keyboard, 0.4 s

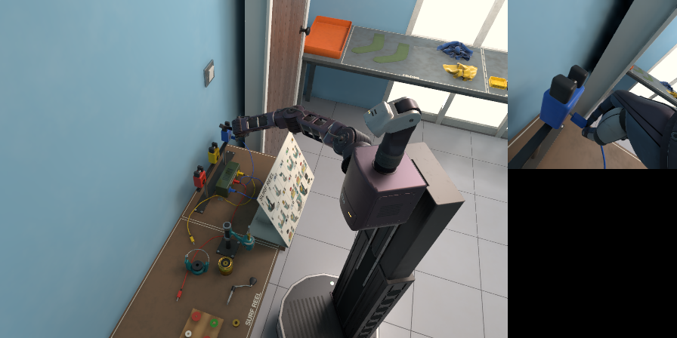R -55 1206 1275, -19 98 7, 33 0 94, 0, tips 13 31 105, 14 48 105, 6 37 60, -8 34 53, -18 33 48. Base. Camera 1373, 1 74 67, 100 -2 0

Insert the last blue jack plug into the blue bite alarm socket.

> a3 thumb 0 -1 0 ring 0 0 1
